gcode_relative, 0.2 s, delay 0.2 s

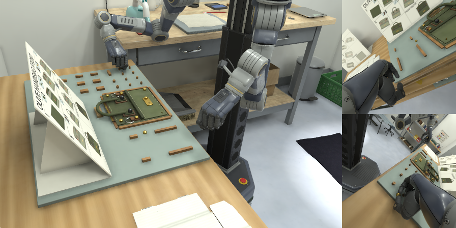R 297 -367 9, 0 3 -100, 9 99 3, 1, tips 18 34 106, 19 57 108, 7 44 69, -10 40 61, -21 40 55. L 417 271 70, -1 0 -100, -97 26 1, 6, tips 18 -31 107, 18 -62 108, 7 -44 74, -9 -40 66, -21 -39 60. Base. Camera 1077 736 640, -60 -58 -55, -72 70 4

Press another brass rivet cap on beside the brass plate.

T1 G91 G1 X-0.3 Y-0.8 Z6.3 A0.0 B0.0 C0.0 S0.3
T1 M100 (middle) 0.0 0.0 -1.8
T1 M100 (ring) 0.1 0.9 -2.4
T1 M100 (little) -0.3 0.8 -1.0
